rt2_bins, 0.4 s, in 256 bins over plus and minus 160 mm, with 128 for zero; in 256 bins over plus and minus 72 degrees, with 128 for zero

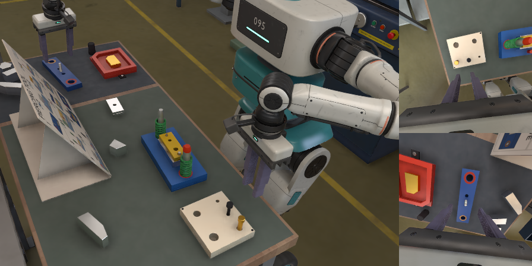R 583 -541 936, 3 -21 -98, 99 14 0, 78. L 370 320 978, 1 0 -100, -6 -100 0, 31. Base. Camera 830 757 1634, -43 -64 -64, -85 52 7

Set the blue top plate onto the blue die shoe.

0 128 128 103 129 128 128 99 128 128 128 128 128 128 193 128 128 128
